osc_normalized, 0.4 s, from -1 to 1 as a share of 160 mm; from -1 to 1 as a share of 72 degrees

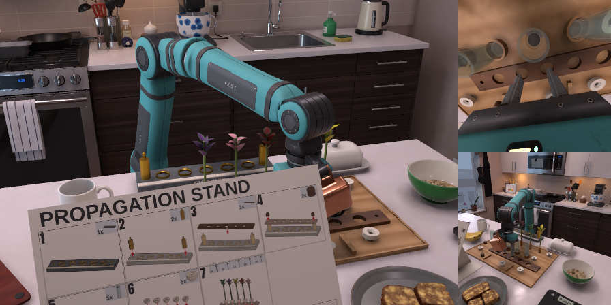R 691 349 50, -1 0 -100, -10 99 0, 48. Camera 1488 79 582, -90 14 -42, 15 99 -1

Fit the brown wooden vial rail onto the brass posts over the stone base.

[0.002, 0.001, -0.115, 0.000, 0.000, 0.000, 0.12]
